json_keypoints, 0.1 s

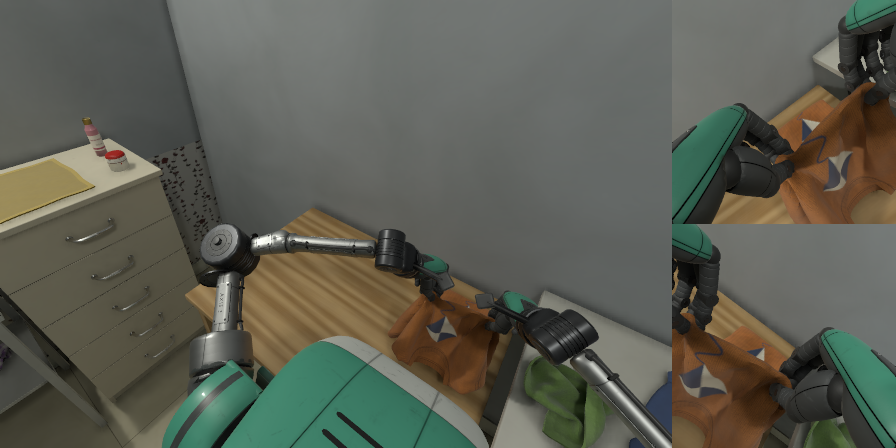R 545 -58 245, 7 20 -98, 97 22 11, 0, tips 19 44 122, 19 60 126, 4 54 125, -13 50 122, -28 52 109. L 534 70 244, 6 -19 -98, -98 16 -9, 0, tips 15 -46 122, 20 -58 127, 3 -56 126, -13 -48 121, -28 -50 109. Base. Camera 36 -38 812, 61 48 -63, 63 -77 3
{"right": {"points": [536.8, -82.6, 361.8, 535.6, -60.4, 243.5, 555.0, -56.1, 245.8], "thumb": [19.3, 44.2, 122.1], "index": [18.5, 60.4, 126.1], "middle": [4.0, 54.4, 125.1], "ring": [-12.7, 50.1, 121.8], "little": [-27.6, 52.0, 109.3]}, "left": {"points": [527.2, 93.2, 361.3, 524.4, 71.5, 242.9, 544.0, 68.2, 244.7], "thumb": [14.5, -45.7, 122.0], "index": [20.0, -57.7, 126.6], "middle": [3.4, -55.6, 126.0], "ring": [-12.7, -48.3, 121.3], "little": [-28.0, -49.6, 109.1]}, "base": [0.0, 0.0, 0.000]}

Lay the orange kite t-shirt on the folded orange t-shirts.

{"right": {"points": [551.9, -82.6, 357.4, 549.7, -60.1, 239.1, 569.1, -55.8, 241.3], "thumb": [19.7, 72.4, 106.2], "index": [20.0, 37.4, 116.6], "middle": [4.8, 45.5, 120.5], "little": [-27.5, 52.0, 109.3]}, "left": {"points": [542.6, 93.9, 356.9, 538.4, 71.6, 238.6, 558.1, 68.3, 240.2], "thumb": [20.0, -73.7, 106.1], "index": [19.6, -33.9, 116.1], "middle": [4.6, -44.4, 120.5], "ring": [-12.7, -48.1, 121.3]}}
